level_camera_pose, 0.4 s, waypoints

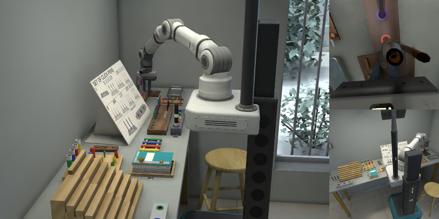R -108 729 2501, 0 100 0, -98 0 18, 19. Base. Camera 1531, 0 32 95, 100 0 0
R473682875500600500402500518019 B500500500

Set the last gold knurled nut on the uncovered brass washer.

R475646873499600502402499517014
